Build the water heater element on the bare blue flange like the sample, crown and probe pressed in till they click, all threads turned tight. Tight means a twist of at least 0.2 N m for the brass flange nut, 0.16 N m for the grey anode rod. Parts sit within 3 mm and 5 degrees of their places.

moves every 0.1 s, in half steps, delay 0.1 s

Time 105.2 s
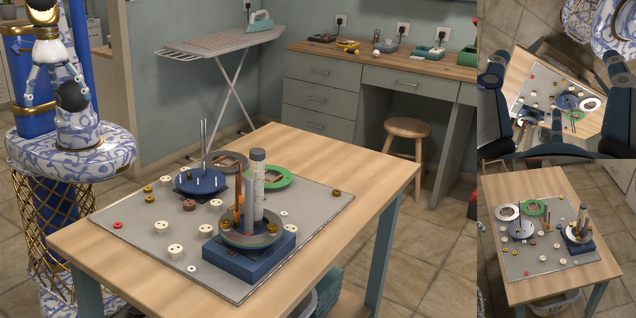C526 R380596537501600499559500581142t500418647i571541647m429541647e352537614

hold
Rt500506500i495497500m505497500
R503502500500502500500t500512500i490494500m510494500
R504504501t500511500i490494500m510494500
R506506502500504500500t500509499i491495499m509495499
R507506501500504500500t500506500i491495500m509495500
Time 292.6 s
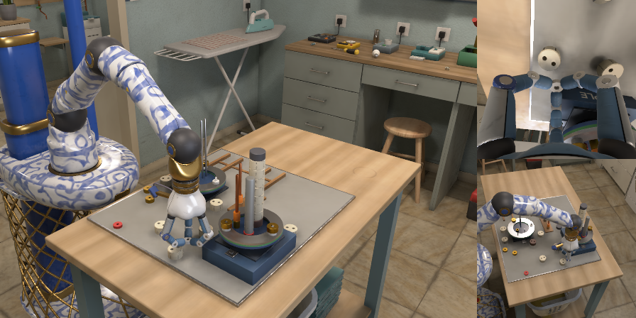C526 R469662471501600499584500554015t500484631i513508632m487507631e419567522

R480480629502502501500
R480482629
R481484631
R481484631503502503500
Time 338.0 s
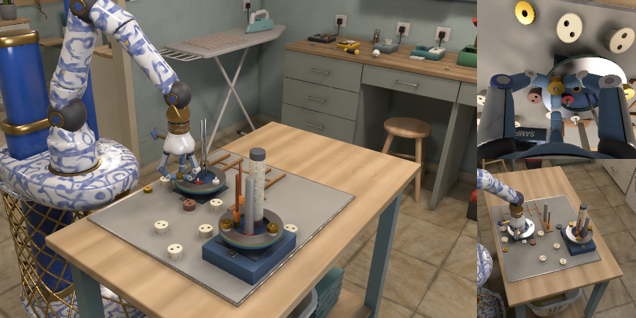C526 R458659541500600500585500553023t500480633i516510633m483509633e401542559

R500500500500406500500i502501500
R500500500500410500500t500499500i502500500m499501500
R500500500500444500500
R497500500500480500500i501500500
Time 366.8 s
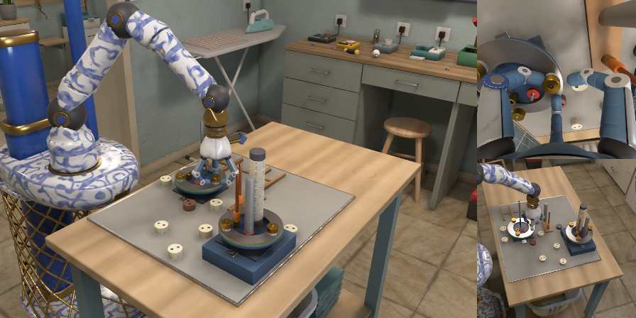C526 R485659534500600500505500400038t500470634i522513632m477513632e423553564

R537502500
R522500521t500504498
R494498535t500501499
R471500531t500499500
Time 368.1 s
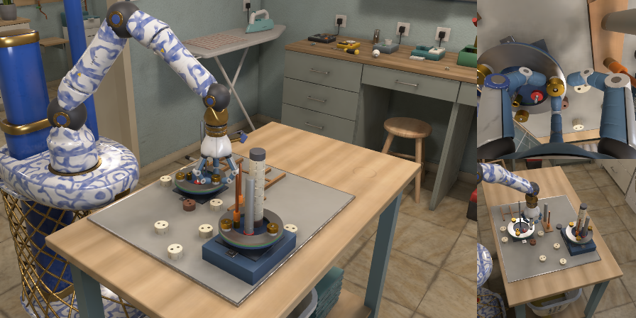C526 R484659537500600499505500400036t500474632i522513632m477513632e422552565

R519502474
R537502481
R535502498
R520500520501500498500t500505498
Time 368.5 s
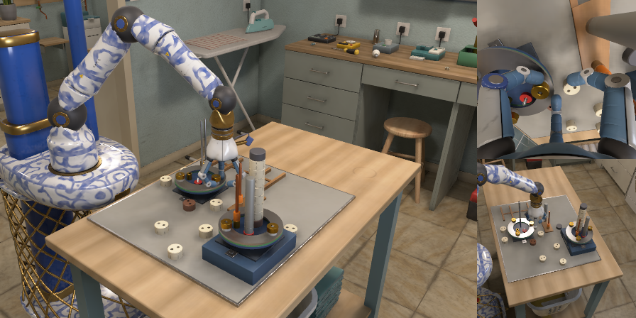C526 R490660533500600500505500400036t500473633i522513632m477513632e426556563

R494498535t500501500
R471498531500500500500
R459500515m500499500
R460500501m500496500
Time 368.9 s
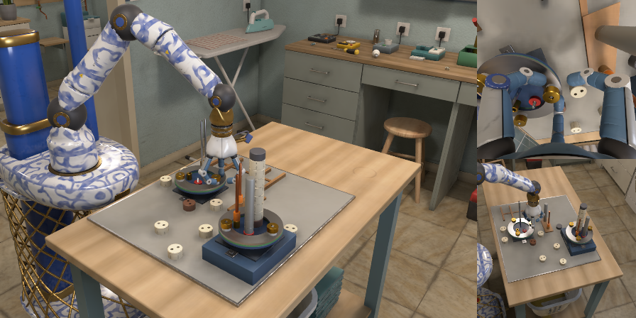C526 R485660538500600500505500400036t500475633i522513632m477516633e422553565

R481500479m500496500
R504500464m500499500
R529500469
R542500481
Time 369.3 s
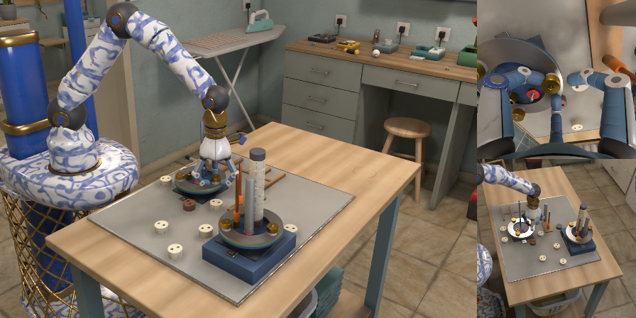C526 R485659534500600500505500400039t500470634i522513632m477513633e423553563

R538502498t500505498
R520500520t500505498
R494498535t500501499
R473498532
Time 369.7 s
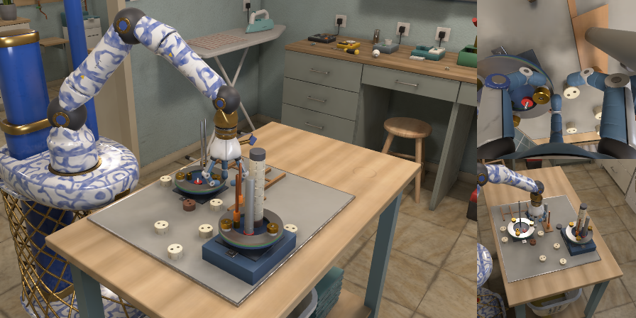C526 R490660537500600500505500400035t500475632i522513632m478514633e426555564

R459500515t500499500
R459500499m499497499
R481498479m500496499
R506500465m500499500
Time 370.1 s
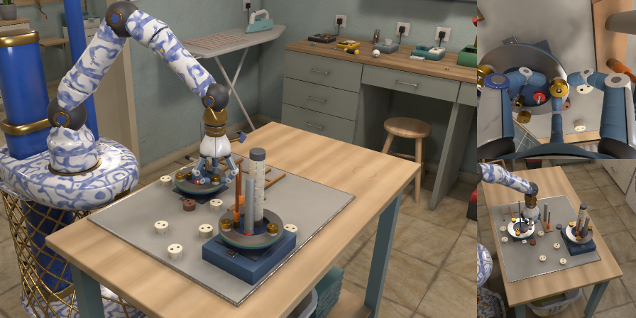C526 R483660537500600500505500400036t500474632i522513632m478514632e421552565

R527502471
R542500481t500502500
R538502498t500505499
R520500520t500505499
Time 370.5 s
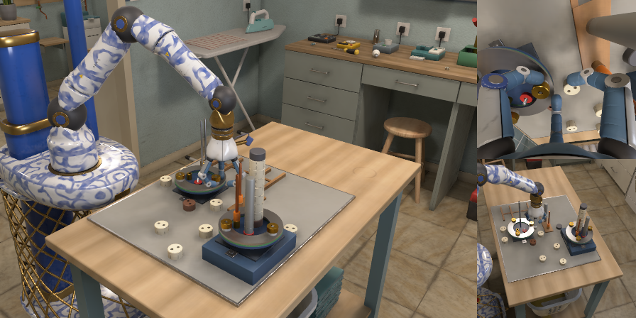C526 R490660533500600500505500400036t500473633i522513632m477513633e426556563

R494498535t500501500
R471498531
R459500515t500499500
R460500501m499496500
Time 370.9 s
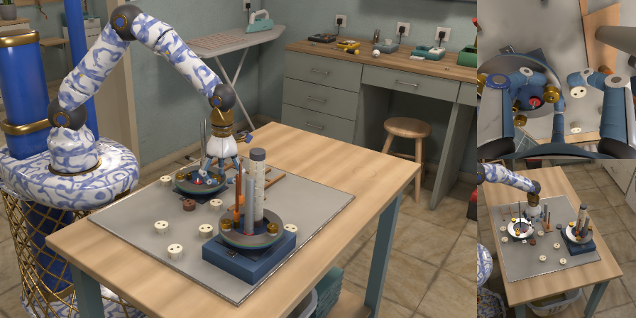C526 R485660538500600500505500400036t500474633i522513632m477516633e422553565

R481498479m500496499e494496498
R504500464m500499500
R527502471
R542500481
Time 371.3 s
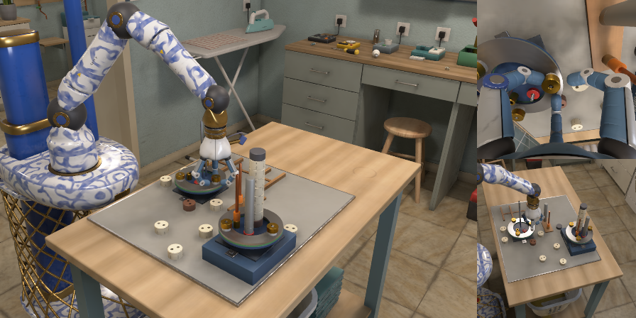C526 R484660534500600500505500400038t500470634i522513632m477513633e422553564

R538502498t500505498
R522500521t500505498
R494498535t500501500
R471498531
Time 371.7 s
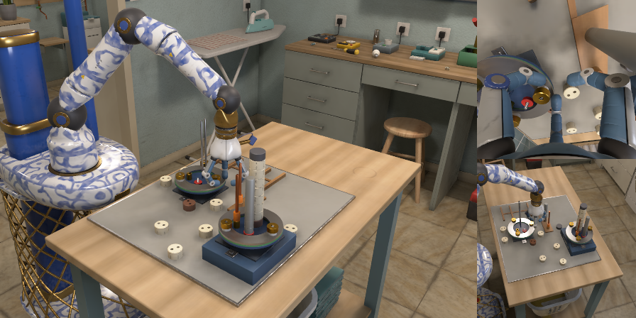C526 R490660537500600500505500400035t500475632i522513632m478514633e426555565

R459498515
R459500499m499496499
R481500479m500496499
R506500465m500499499
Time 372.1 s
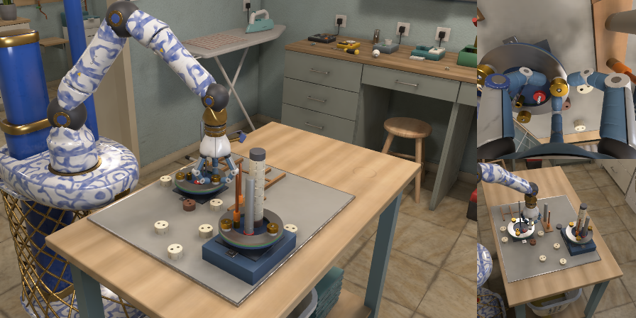C526 R483660537500600500505500400036t500474633i522513632m477514633e421552566

R527500471
R542500481
R538502498t500505498
R522500521t500505498
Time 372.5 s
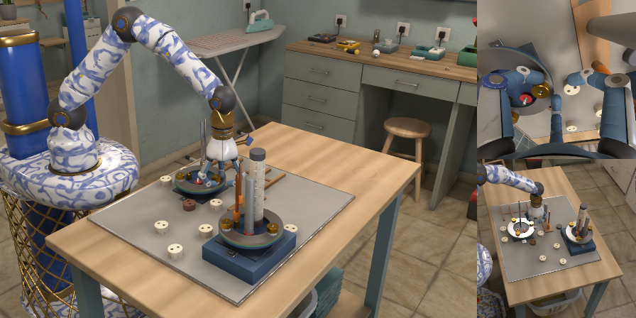C526 R490660533499600500505500400036t500473633i522513632m477513632e426556563

R494498535t500501499
R471500531
R459500515t500499500
R460500501m499497500
